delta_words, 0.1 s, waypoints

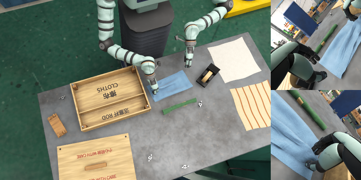R 126 1217 406, 0 100 0, 36 0 -93, 26, tips 13 20 104, 18 58 105, 3 59 105. L 324 1144 547, 2 97 -26, -5 26 97, 30, tips 13 -18 104, 18 -61 105, 4 -60 105. Base. Camera 2091, 1 95 31, 100 -1 0

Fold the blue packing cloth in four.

R right 1 down 5 tipaway 0 open 1t500500500i500500500m500500500 L down 1 tipaway 0 open 1t500500500i500499500m500500500 B500500500
